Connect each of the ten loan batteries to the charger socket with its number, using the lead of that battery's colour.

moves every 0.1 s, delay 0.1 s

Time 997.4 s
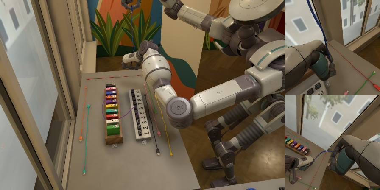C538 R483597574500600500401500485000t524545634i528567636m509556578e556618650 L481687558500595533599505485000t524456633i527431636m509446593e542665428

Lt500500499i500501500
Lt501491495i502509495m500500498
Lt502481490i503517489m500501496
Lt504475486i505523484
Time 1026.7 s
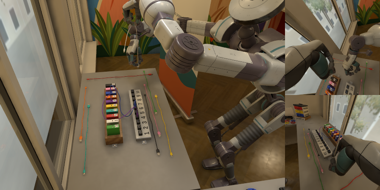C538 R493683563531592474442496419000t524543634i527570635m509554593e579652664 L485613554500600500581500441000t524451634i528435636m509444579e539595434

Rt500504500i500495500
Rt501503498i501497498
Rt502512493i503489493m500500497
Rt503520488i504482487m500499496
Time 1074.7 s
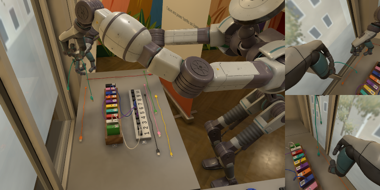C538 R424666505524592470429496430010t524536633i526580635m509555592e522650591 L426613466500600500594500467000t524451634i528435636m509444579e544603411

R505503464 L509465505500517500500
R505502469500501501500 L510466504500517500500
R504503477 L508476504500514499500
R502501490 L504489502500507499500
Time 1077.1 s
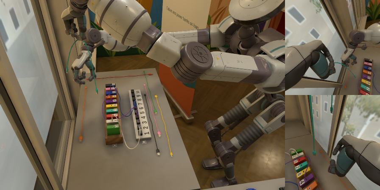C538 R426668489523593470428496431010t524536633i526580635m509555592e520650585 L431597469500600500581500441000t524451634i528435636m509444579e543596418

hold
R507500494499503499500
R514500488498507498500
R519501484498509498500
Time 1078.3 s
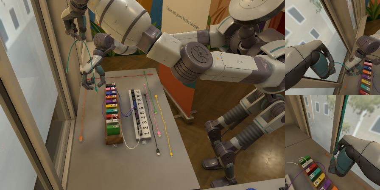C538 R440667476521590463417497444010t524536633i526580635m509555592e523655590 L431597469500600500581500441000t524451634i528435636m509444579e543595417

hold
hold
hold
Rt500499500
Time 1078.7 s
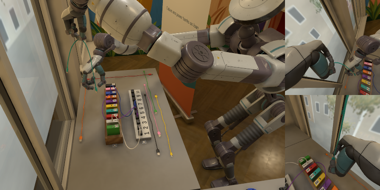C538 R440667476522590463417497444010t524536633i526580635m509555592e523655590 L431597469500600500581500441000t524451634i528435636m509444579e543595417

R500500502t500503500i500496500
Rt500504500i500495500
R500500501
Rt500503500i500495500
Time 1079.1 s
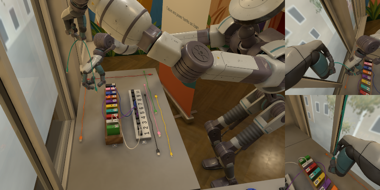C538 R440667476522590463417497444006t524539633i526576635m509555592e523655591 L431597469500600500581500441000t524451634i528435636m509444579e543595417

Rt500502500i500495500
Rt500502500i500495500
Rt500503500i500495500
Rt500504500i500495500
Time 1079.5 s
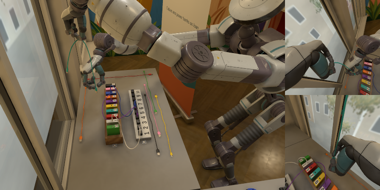C538 R440667476522590463417497444001t524542633i527571635m509555592e523655591 L431597469500600500581500441000t524451634i528435636m509444579e543595417

Rt500504500i500495500
Rt500504500i500496500
Rt500500499i500499500
Rt501509495i502491494m500500499
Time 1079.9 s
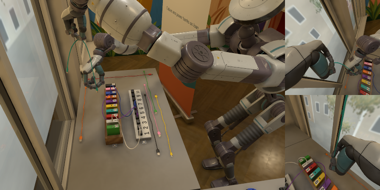C538 R440667476522590463417497444000t524545634i527567636m509555592e523655591 L431597469500600500581500441000t524451634i528435636m509444579e543595417

Rt503518490i504483489m500499496
Rt504525486i505477484
Rm500500496
Rt504525485m500500496
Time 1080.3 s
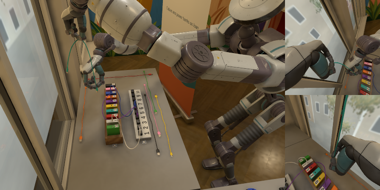C538 R440667476522590463417497444000t524545634i528566636m509554589e523655591 L431597469500600500581500441000t524451634i528435636m509444579e543595417

Rt504526484i505476482m500500496
R500498502m500500496 L500501499501499500500
R499489511502502500500 L502505496503495499500
R498479522503503501500m500500496 L505510492507491497500
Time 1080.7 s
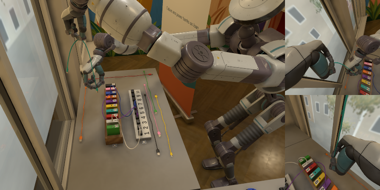C538 R440667477522590463417497444000t524545634i528567637m509554584e523654592 L431598469500600501582500442000t524451634i528435636m509444579e544596415

R498471530504504501500 L507513489510488497500
R498469534504504501500m500500497 L508514488511486496500
R497466533505504502500m500501498 L508516488511486496500
R497466533505505501500 L508516488511486496500
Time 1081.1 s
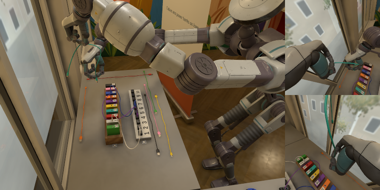C538 R439655490518593467414498449000t524545634i528567637m509554580e524647599 L434603465504599515591503459000t524451634i528435636m509444579e547605403

R498463530505505501500e501472514 L508517489511486496500
R499462528506505501500 L507516490512487496500
R500459524506506502500 L507515493513488496500
R500458521506506502500 L507516496514488496500e512522477
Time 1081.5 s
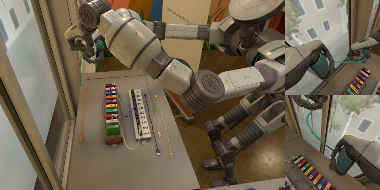C538 R438639503513595473410500456000t524545634i528567637m509555579e524636604 L437610462504595532597503478000t524451634i528435636m509444579e552614392

R500455517507506502500 L506517501515489497500e512521478
R501454512507506501500 L505517504515490498500e511524481
R503452506507507502500 L505517508516491498500
R503453501507507502500 L505517512517492499500
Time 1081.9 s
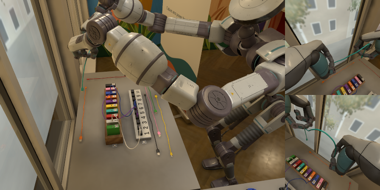C538 R438620510509598481407501464000t524545634i528567637m509555579e523622603 L439616463501585552600502495000t524451634i528435636m509444579e557624384

R504453495507507502500e497462482 L504517515517494500500
R505453490507507502500e497460477 L503516518518495500500
R505453486507506502500e498459473 L502516519518494500500
R506456482507506502500e499461470 L503516519518494501500
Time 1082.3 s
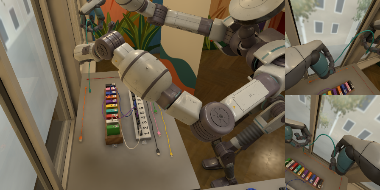C538 R439600508505599489403502474000t524545634i528567637m509555579e522606593 L441623471495569572600502505000t524451634i528435636m509444579e560638380

R506457479506506502500e500461467 L503515519518495501500
R507462478506506502500 L503516518517495501500
R506468479505505502500 L502514516515495501500
R504476483504503502500 L502511513512496500500
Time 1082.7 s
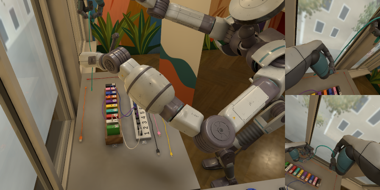C538 R442583500502600497402501483000t524545634i528567637m509555579e523591580 L442628479488550586599501513000t524451634i528435636m509444579e564650379

R502486491 L501506508507498500500
R500495498501501501500
hold
hold
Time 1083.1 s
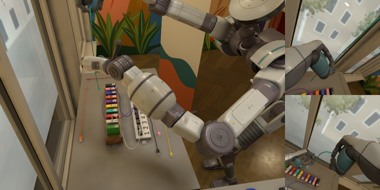C538 R442578496500600500401500485000t524545634i528567637m509555579e523588576 L442630482486542590599500516000t524451634i528435636m509444579e565653379

hold
Lt501492495i502507495m500500501
Lt500500497i500498498m500501507
Lt500509499i499489499
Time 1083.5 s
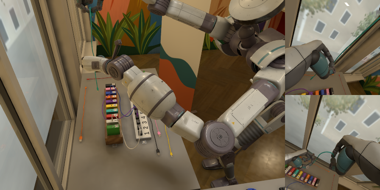C538 R442578496500600500401500485000t524545634i528567637m509555579e523588576 L442630482486542590599500516000t525451634i528435636m509445579e565653379

Lt499512500i497487500m500502510
Lt500511501i498488501m499500509
Li499495500
Lt500502500
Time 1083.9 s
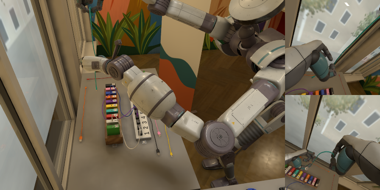C538 R442578496500600500401500485000t524545634i528567637m509555579e523588576 L442630482486542590599500516008t524462633i526421635m509446591e565653379

hold
hold
hold
L501497491e504495494
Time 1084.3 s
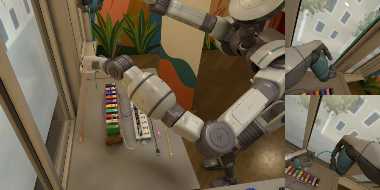C538 R442578496500600500401500485000t524545634i528567637m509555579e523588576 L442630482486542590599500516009t524463633i526421635m508446593e565653379

L503490476499500500500
L504493467495501500500
L503506468489503500500
L499521477484504500500
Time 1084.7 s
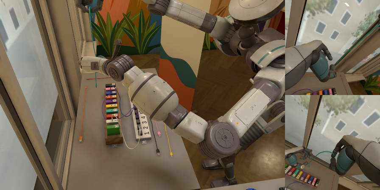C538 R442578496500600500401500485000t524545634i528567637m509555579e523588576 L443628472486547587599501515009t524463633i526421635m508446593e568650374

L496530489482504500500
L494535497481504499500e494490504
L494536499481504499500e493490505
L495535499481504500500e492491506
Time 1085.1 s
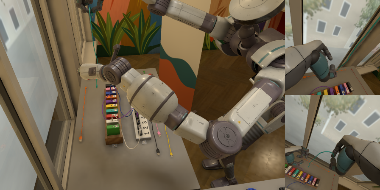C538 R442578497500600500401500485000t524545634i528567637m509555579e523588576 L442642467492568573600503508009t524463633i526421635m508446593e566646375

L496536498480504500500
L496535498481504500500
L495534499482503500500
L496530499484503500500
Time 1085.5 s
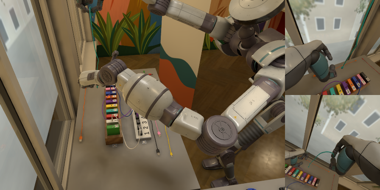C538 R442578496500600500401500485000t524545634i528567637m509555579e523588576 L440658465496585553600504501009t524463633i526421635m508446593e563644378

L497524500487503500500
L498515499491502500500
hold
hold
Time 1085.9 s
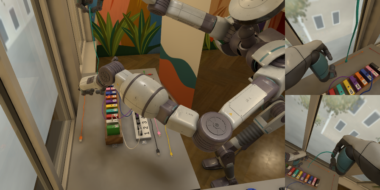C538 R442578496500600500401500485000t524545634i528567637m509555579e523588576 L439667464498592538600504497009t524463633i526421635m508446593e561644380

L500500500
hold
hold
hold
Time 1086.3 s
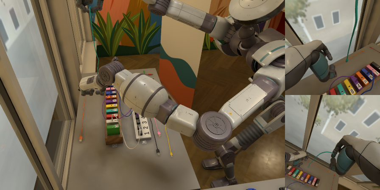C538 R442578496500600500401500485000t524545634i528567637m509555579e523588576 L439667464497593538600504497009t524463633i526421635m508446593e561644381

hold
hold
hold
L502500512499499500500e497496503
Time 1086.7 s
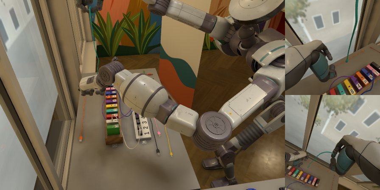C538 R442578496500600500401500485000t524545634i528567637m509555579e523588576 L439667464497593538600504497009t524463633i526421635m508446593e561644381

L504499524499498500500e493495508
L505499532498498500500e491496511
L505499530e492499511
L504500525e493500510
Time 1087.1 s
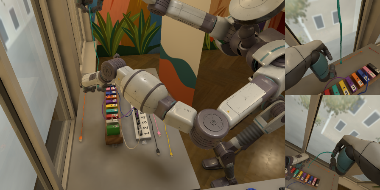C538 R442578496500600500401500485000t524545634i528567637m509555579e523588576 L440667474497593536600504499009t524463633i526421635m508446593e557642385

L503500518e495499507
L502501508
L501501503
hold
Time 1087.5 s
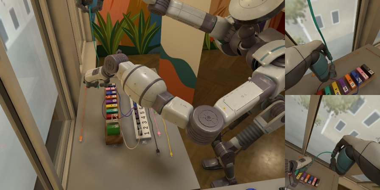C538 R442578496500600500401500485000t524545634i528567637m509555579e523588576 L441667480496593536600504500009t524463633i526421635m508446593e556642386

hold
hold
L500501500t500498500
L500502501t500495500i500504501
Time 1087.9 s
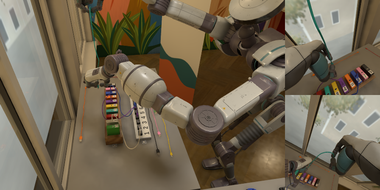C538 R442578496500600500401500485000t524545634i528567637m509555579e523588576 L441667481497593536600504499009t524463633i526421635m508446593e556642387

Lt500494500
Lt500496500i501505500
Lt500497500i501506500
Li501506500
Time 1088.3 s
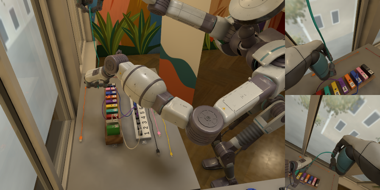C538 R442578496500600500401500485000t524545634i528567637m509555579e523588576 L441668481497593536600504499001t524457633i527426636m508446593e556643387

Lt500497500i500505500
Lt500497500i500506500
Lt500496500i501505500
Lt500496500
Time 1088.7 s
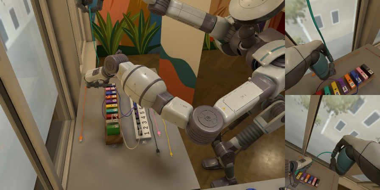C538 R442578496500600500401500485000t524545634i528567637m509555579e523588576 L441667481497593536600504499000t524455634i527432636m508446593e556643387

Lt501491496i502509495m500500498
Lt503482490i504517489m500501496
Lt504475484i505524482
Lm500500496
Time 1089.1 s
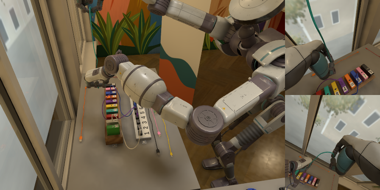C538 R442578496500600500401500485000t524545634i528567637m509555579e523588576 L441667481497593536600504499000t524453634i527433636m508446590e556643387

Lm501500496
Lm501500496
Lm500500496
hold
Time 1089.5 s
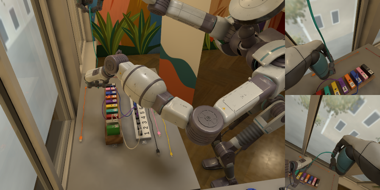C538 R442578496500600500401500485000t524545634i528567637m509555579e523588576 L441667481497593536600504499000t524453634i528433637m509446585e556643387

R500503501499500500500 L500500499500499500500m500500496
R496516505497501500500 L505500495500497501500
R491531510495502500500 L510500489500494501500m500500497
R487544514492503500500e496535530 L514501484500492500500m500499498
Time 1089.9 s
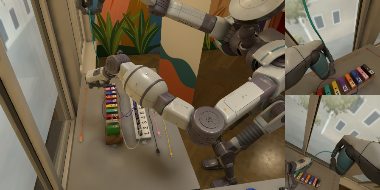C538 R441584498500600497401499486000t524545634i528567637m509555579e522594580 L444667478494593536600505504000t524453634i528433637m509446581e558643384

R487550516491503500500e498541535 L516502481500491500500
R487554517491503500500e499544534 L518505479500490500500m500498498e509499489
R487553516491503501500e502544532 L519508478501490501500e519504479
R487554515490504501500e504544531 L520514478501491501500
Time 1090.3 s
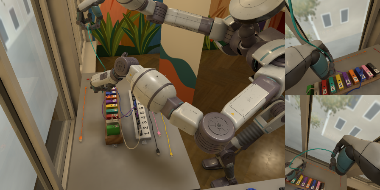C538 R435606504498599484400497491000t524545634i528567637m509555579e522611594 L451669470488593535598506518000t524453634i528433637m509444579e565644376

R487554515490504500500e506543529 L518518479500492500500
R488553515491503500500e508540527 L514518483500493500500
R488555516492503500500e510540526 L512521487500495499500
R488552515492503501500e509537521 L510520490500496500500
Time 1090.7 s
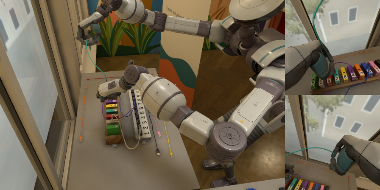C538 R430629510496596471400495497000t524545634i528567637m509555579e524628606 L457677462484593534596506529000t524453634i528433637m509444578e572648369

R489548513492503501500e510534519 L508517492500497500500
R492538510494502500500e509526515 L505515493
R495528507496501500500e507519510 L503511495500499500500
R497515503497501500500e504509506 L502506498
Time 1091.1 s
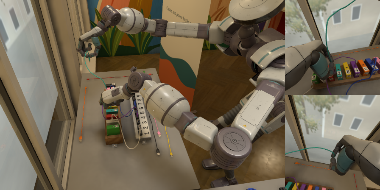C538 R426646514495593463400495501000t524545634i528567637m509555579e528640612 L460684459483593534595506532000t524453634i528433637m509444578e576651367

Re502505502
R500500500 L501501500
hold
hold
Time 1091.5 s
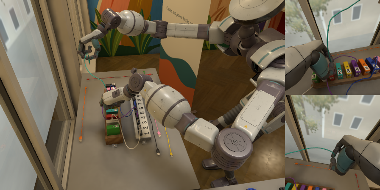C538 R426647514495592462400495501000t524545634i528567637m509555579e528641613 L460684459483593534595506532000t524453634i528433637m509444578e576651367

hold
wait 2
L500502504500500499500
L499504509
L498506513
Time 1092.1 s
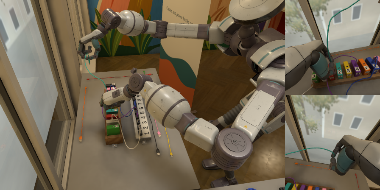C538 R426647514495592462400495501000t524545634i528567637m509555579e528641613 L460685460483593534595505532000t524453634i528433637m509444578e575651368

L498506513
L498507510
L499507506
L500507503
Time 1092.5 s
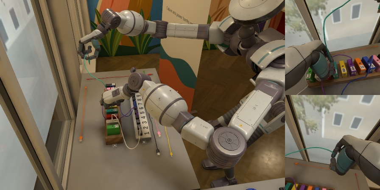C538 R426647515495592462400495501000t524545634i528567637m509555579e528641613 L459688465484593534595505532000t524453634i528433637m509444578e572654371

L500507501
L500507500
L500508500
L500508500
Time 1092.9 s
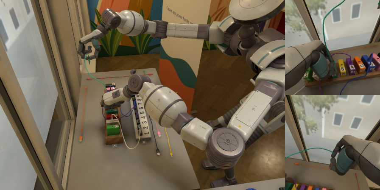C538 R426647514495592462400495501000t524545634i528567637m509555579e528641613 L459691466484593534595505532000t524453634i528433637m509444578e573655371

L500507500
L500506500
hold
hold
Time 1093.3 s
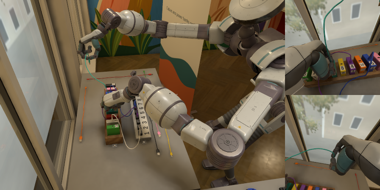C538 R426647514495592462400495501000t524545634i528567637m509555579e528641613 L459692466483593534595506532000t524453634i528433636m509444578e573656371

L500504500
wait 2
L500505500
L500506500
hold
L500507500
hold
L500508500
